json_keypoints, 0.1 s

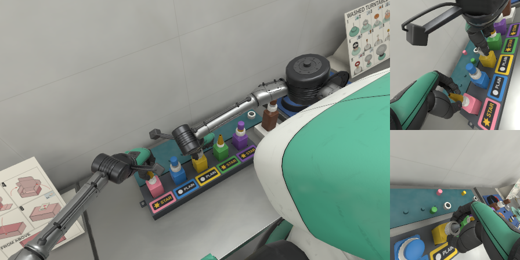R 482 -3 128, 1 1 -100, 67 -74 0, 27, tips 14 25 124, 24 68 125, 6 67 125, -10 42 56, -22 42 51. L 481 177 154, 0 0 -100, -81 59 0, 11, tips 15 -34 124, 24 -60 125, 6 -61 126, -10 -43 56, -22 -41 51. Base. Camera 45 194 776, 61 -27 -74, -50 -86 -10
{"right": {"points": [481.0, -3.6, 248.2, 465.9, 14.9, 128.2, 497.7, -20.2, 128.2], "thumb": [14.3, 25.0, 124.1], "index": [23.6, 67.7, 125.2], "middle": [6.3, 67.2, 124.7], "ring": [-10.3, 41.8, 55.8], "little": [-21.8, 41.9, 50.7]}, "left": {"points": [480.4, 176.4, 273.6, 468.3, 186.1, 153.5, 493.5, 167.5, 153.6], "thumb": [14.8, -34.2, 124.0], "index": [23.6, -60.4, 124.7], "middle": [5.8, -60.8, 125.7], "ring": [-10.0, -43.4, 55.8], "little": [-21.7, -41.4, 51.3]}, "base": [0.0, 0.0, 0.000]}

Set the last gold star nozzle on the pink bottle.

{"right": {"points": [480.5, -2.6, 246.4, 472.9, 11.8, 126.4, 487.7, -17.0, 126.4], "thumb": [15.9, 40.5, 119.7], "index": [22.5, 59.7, 123.4], "middle": [6.1, 58.9, 122.0], "ring": [-10.5, 42.1, 55.7], "little": [-21.4, 41.9, 50.6]}, "left": {"points": [480.8, 176.3, 273.2, 473.0, 182.6, 153.2, 489.1, 170.7, 153.2], "thumb": [16.9, -49.4, 118.9], "index": [22.1, -53.4, 122.2], "middle": [5.6, -51.4, 121.7], "ring": [-10.3, -42.8, 55.9], "little": [-21.1, -41.0, 51.7]}, "base": [-0.1, 0.0, 0.000]}
